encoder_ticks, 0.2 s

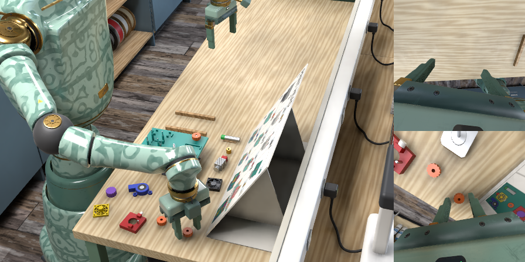R joints 74 43 -77 59 107 -95 -100, 568 -391 23, 0 0 -100, 60 80 0, 42. L joints 95 65 -92 113 121 -105 64, 432 317 151, 1 0 -100, -29 -96 0, 110. Torso joints 358. Base. Camera 973 -1252 1055, -31 73 -61, 94 34 -6
2888,2542,1170,2715,3262,965,913,42,3130,2786,997,3334,3428,850,2782,110,358,0,0,2048

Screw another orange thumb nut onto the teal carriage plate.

2880,2537,1169,2710,3248,977,910,42,3130,2786,997,3334,3428,850,2782,110,358,0,0,2048
